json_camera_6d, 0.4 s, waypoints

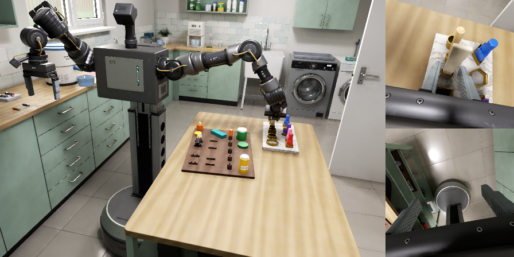R -572 -131 1105, -3 92 40, -96 -15 25, 110. L 450 -55 1597, 14 37 92, 97 12 -20, 32. Base. Camera 665, 3 -92 -40
{"right": {"position": [-0.572, -0.131, 1.105], "rotation": [-0.291, 0.374, -0.880, -0.956, -0.147, 0.253], "gripper": 0.110}, "left": {"position": [0.450, -0.055, 1.597], "rotation": [0.187, -0.919, 0.346, 0.972, 0.122, -0.203], "gripper": 0.032}, "base": [0.000, 0.000, 0.000]}

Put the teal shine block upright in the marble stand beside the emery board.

{"right": {"position": [-0.572, -0.131, 1.105], "rotation": [-0.291, 0.374, -0.880, -0.956, -0.147, 0.254], "gripper": 0.110}, "left": {"position": [0.440, -0.072, 1.567], "rotation": [0.242, -0.907, 0.345, 0.961, 0.175, -0.214], "gripper": 0.032}, "base": [0.000, 0.000, 0.000]}
